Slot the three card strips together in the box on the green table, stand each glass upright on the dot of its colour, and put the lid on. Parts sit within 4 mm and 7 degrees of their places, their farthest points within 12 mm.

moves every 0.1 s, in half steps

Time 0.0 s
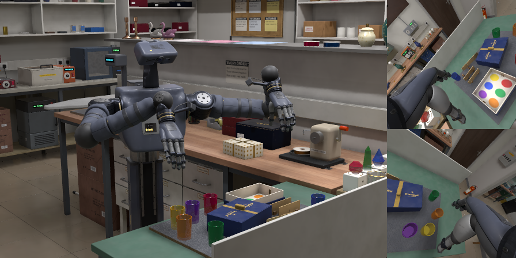C511 R483610692500600500533500406096t515488623i521606624m504606625r487607622l472604602e401593723 L581595768500600500467500594096t515512623i521394624m504394625r487393622l472396602e587593854

hold
B501500497
B503500489
B506500476
R497502497 L499500496 B509500464
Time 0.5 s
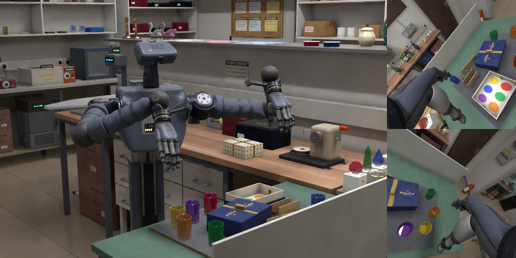C511 R477609689500600500528500404096t515488623i521606624m504606625r487607622l472604602e398593723 L579595760500600500471500596096t515512623i521394624m504394625r487393622l472396602e588593849

L495500493 B512499454
B515499445
R497500497 B517499437
B519499431
B520499425
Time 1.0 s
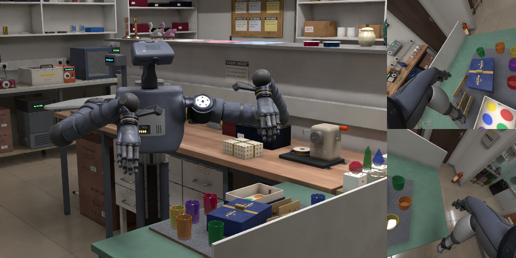C511 R444610677500600500506500400096t515488623i521606624m504606625r487607622l472604602e376594728 L559595724500600500494500600096t515512623i521394624m504394625r487393622l472396602e588594810

R496500501 L497498499 B521498421
B521498419
B521498421
B520498425
L501500502 B520498428
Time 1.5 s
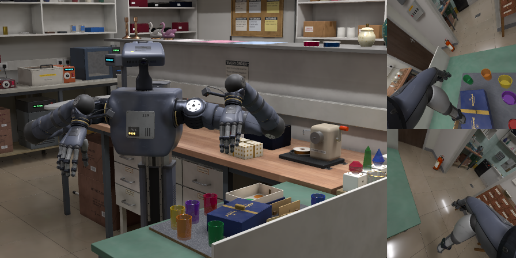C511 R398610674500600500477500403096t515488623i521606624m504606625r487607622l472604602e348594743 L522595685500600500523500597096t515512623i521394624m504394625r487393622l472396602e576594759

B518499433
B516499440
B514499447
R503498501 L501498504 B512499456
L503498503 B508499468
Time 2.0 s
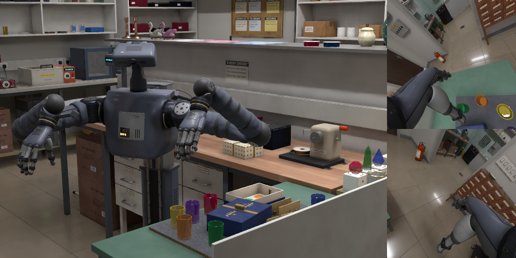C511 R368610679500600500458500409096t515488623i521606624m504606625r487607622l472604602e332594758 L492595666500600500542500591096t515512623i521394624m504394625r487393622l472396602e557594725

R504498501 B505499480
B502499491
R504498501 L506500504 B501499501
B500499511
R502500499 B500499520
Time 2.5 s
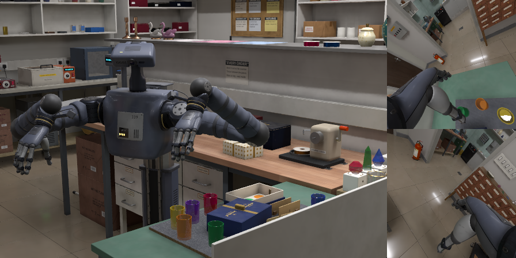C511 R368610679500600500458500409096t515488623i521606624m504606625r487607622l472604602e330594759 L491595665500600500542500591096t515512623i521394624m504394625r487393622l472396602e555593723

B500499529
L502500499 B500500537
R502498499 B500500545
L503500501 B500500552
R503498501 B500500558
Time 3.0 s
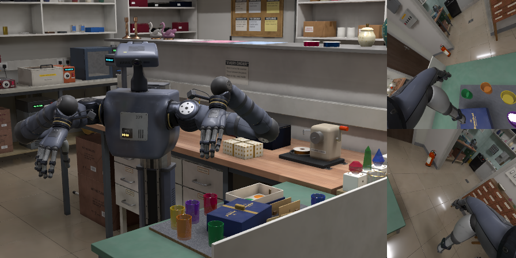C511 R390610668500600500473500404096t515488623i521606624m504606625r487607622l472604602e339593743 L514595674500600500527500596096t515512623i521394624m504394625r487393622l472396602e567593740

R503500501 L503498501 B500500564
L503498501 B500500570
B500500575
L501500502 B500500578
B500499580
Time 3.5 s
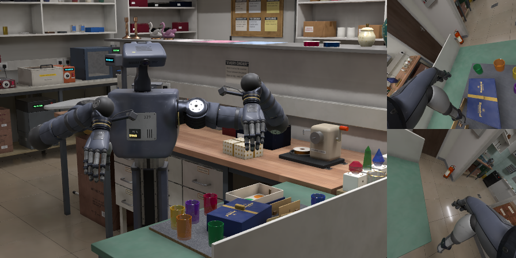C511 R426610659500600500496500400096t515488623i521606624m504606625r487607622l472604602e360593718 L545595695500600500503500600096t515512623i521394624m504394625r487393622l472396602e581593774

B501499583
B501499584
R500500500 B501499585
B500499584
R501498502 B500499582
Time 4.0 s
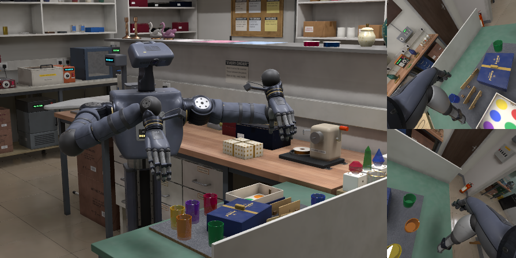C511 R478610661500600500530500405096t515488623i521606624m504606625r487607622l472604602e393593696 L578595735500600500470500595096t515512623i521394624m504394625r487393622l472396602e586593818

B500499579
B501499575
B501499571
B501499566
R497500499 B500499561
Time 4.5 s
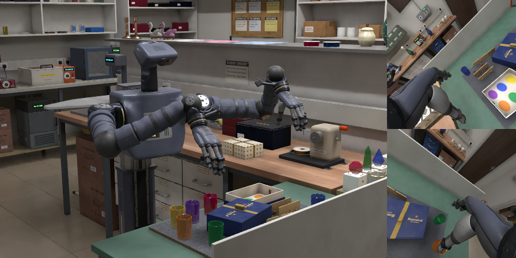C511 R516610675500600500554500416096t515488623i521606624m504606625r487607622l472604602e426593687 L593595773500600500446500584096t515512623i521394624m504394625r487393622l472396602e579593856

B500499554
B501499547
R497500499 B501499539
L499500496 B501499532
L499500496 B501499523
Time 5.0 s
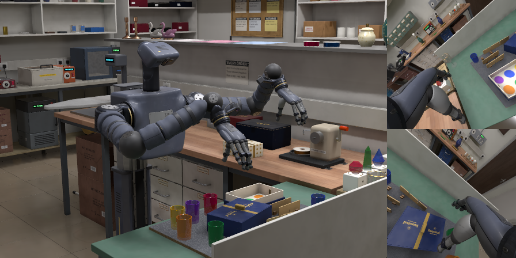C511 R536610688500600500566500425096t515488623i521606624m504606625r487607622l472604602e447593685 L597595796500600500434500575096t515512623i521394624m504394625r487393622l472396602e569593878

R497500499 B501499514
R497500497 L499500496
hold
hold
hold
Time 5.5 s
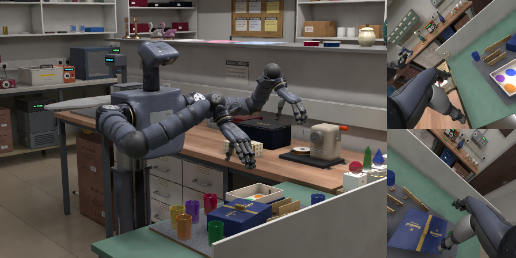C511 R537610689500600500568500426096t515488623i521606624m504606625r487607622l472604602e450594685 L597595797500600500432500574096t515512623i521394624m504394625r487393622l472396602e568593880

hold
hold
B500500500
Li501500500r500508501l500501501
Li502500500m501500500r500538496l502520507
Lm502500500r502563471l505552499
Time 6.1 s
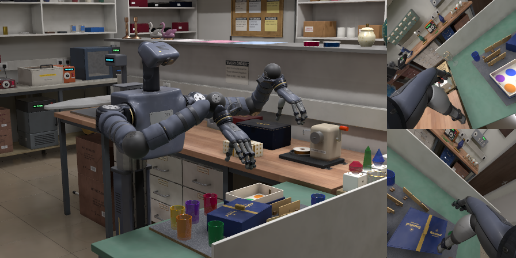C511 R537610689500600500568500426096t515488623i521606624m504606625r487607622l472604602e450594685 L597595797500600500432500574096t515512623i522394624m504394625r487398622l472397603e568593880

Li502500500r502555450l507563472
Lr502528451l505543452
Lr501506472
Ll500500481
Lr500499497
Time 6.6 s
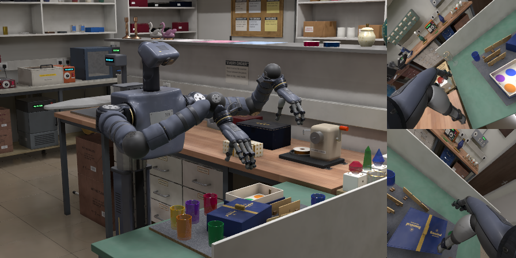C511 R537610689500600500568500426096t515488623i521606624m504606625r487607622l472604602e450594685 L597595797500600500432500574096t515512623i524395624m506394625r490460568l478461562e568593880

R492496494 L499504492t500492501i500511501m500508500r500499498l501500498
R476490487 L496510476t500488501i500515501m500512500
R460482478 L491520457500502500500t500488501i500514500m500512500
R444476469 L488530436500504500500t500488500i500511500m500512500
R436472463 L487536422500504500500t500487500i500512500m500512500
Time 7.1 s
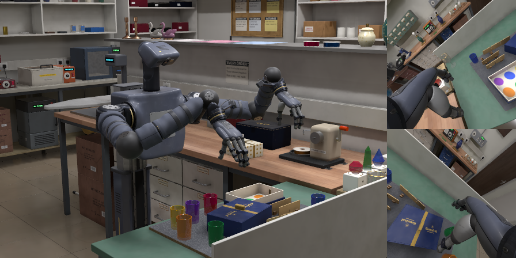C511 R530606685500600500568500426096t515488623i521606624m504606625r487607622l472604602e443593682 L596599789500600500433500575074t515499624i524411625m506407625r490459566l479461560e572599871

R433472462 L486540414500504500500t500487500i500513500m500512500
R433470462 L485542410500504500500t500488500i500512500m500512500
R433470462 L485544410499504498500t500489500i500512500m501512500
R436470463 L485544410499504498500t500490500i500511500m501512500
R434470464e442486491 L485542412500504500500t500491500i500505500m500511500
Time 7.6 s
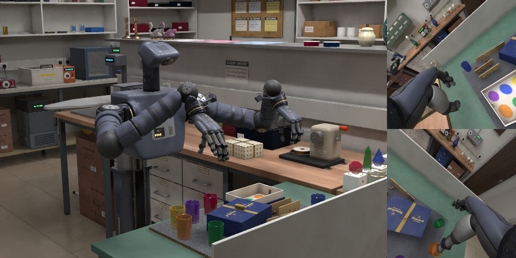C511 R514599676500600500568500426096t515488623i521606624m504606625r487607622l472604602e428591678 L593610768500600500436500577040t515482624i524429626m506425625r490459566l479461560e577609850

R433470462e438484493 L484542412500504500500t500492500i500504500m500505500
R433470462 L483542411499504498500t500497500m500504500
R436472463 L485544410497504499500t500497500
R436470463 L487542409498504501500t500496499i500503499m500504499r500500499l500500499
R434472464 L485544412500504500500t500498500i500500499m500501500r500501500
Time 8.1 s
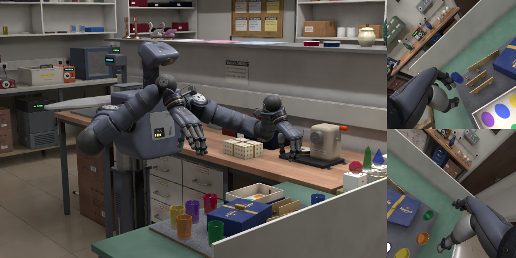C511 R495591665500600500568500426096t515488623i521606624m504606625r487607622l472604602e412588677 L588622741500600500439500579023t515473624i524435625m507434625r490459566l479461560e576615830

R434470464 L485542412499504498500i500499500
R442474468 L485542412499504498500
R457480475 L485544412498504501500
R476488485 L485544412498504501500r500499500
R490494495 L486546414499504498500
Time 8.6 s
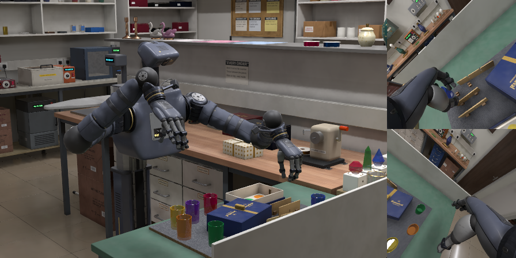C511 R481585658500600500568500426096t515488623i521606624m504606625r487607622l472604602e402587678 L584634718499600500442499582023t515472624i524434625m507434625r490460566l479461559e570619811

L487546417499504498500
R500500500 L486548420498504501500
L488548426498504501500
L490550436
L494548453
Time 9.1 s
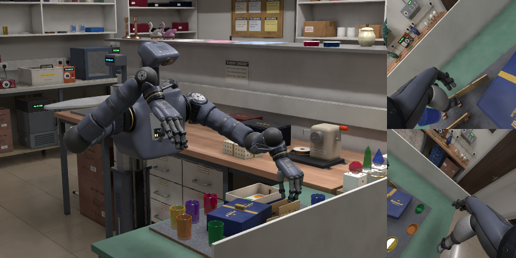C511 R481585657500600500568500426096t515488623i521606624m504606625r487607622l472604602e402587678 L580647697499600501445499584023t515472624i524434625m507434625r490460566l479461559e562620795

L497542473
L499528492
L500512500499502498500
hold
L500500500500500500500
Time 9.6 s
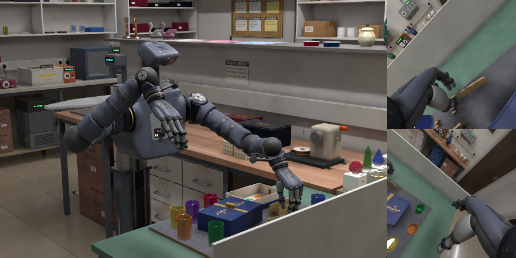C511 R481585658500600500568500426096t515488623i521606624m504606625r487607622l472604602e402587678 L580653694500600500446500584023t515472624i524434625m507434625r490460566l479461559e559621793

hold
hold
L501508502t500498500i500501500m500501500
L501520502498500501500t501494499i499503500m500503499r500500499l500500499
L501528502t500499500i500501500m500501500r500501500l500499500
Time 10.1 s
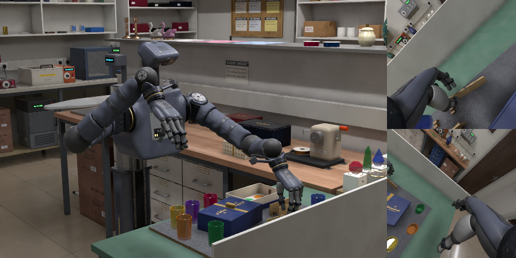C511 R481585658500600500568500426096t515488623i521606624m504606625r487607622l472604602e402587678 L580655694500600500446500584020t515470624i524435625m507435625r490460566l479461559e559622793

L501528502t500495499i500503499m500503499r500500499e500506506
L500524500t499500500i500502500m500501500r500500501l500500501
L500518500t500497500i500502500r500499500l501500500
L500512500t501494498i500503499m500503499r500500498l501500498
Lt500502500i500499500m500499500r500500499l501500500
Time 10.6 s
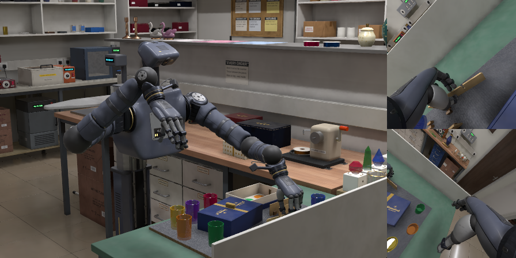C511 R481585658500600500568500426096t515488623i521606624m504606625r487607622l472604602e402587678 L580661694500600500446500584013t515466624i524438625m507438625r490460566l479461559e559624794

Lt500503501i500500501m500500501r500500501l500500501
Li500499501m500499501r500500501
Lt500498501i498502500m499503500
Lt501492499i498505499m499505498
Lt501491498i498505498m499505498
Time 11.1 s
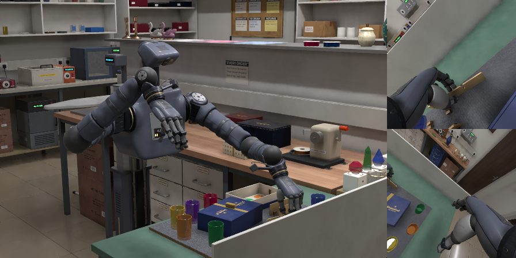C511 R481585658500600500568500426096t515488623i521606624m504606625r487607622l472604602e402587678 L580661694500600500446500584011t515466624i522439625m506440625r490460566l479461560e559624794

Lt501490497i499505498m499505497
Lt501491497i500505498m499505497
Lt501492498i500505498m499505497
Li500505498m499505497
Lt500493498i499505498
